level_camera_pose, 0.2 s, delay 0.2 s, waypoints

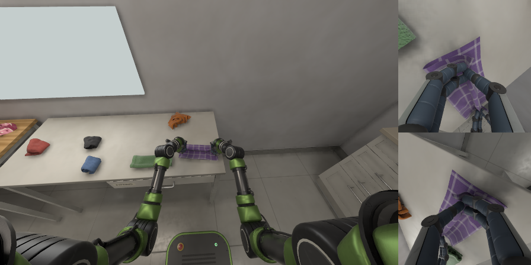R 94 761 514, -23 90 36, 48 43 -77, 0, tips 0 -9 146, 12 5 146, -12 5 146. L -100 760 524, 20 90 38, 43 -43 80, 0, tips 0 7 146, 12 -5 148, -12 1 146. Base. Head -3 49. Camera 1600, 0 75 66, 100 0 0
R524690378477590536548543423000t500500500i500500500m500500500 L475690381520590538543457580000t500500500i500500500m500500500 B500500500 E500500

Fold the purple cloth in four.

R524691379478590536548543423000t500515493i500490496m500491496 L475691381520591537543458580000t500487494i500512494m500508496 E499501
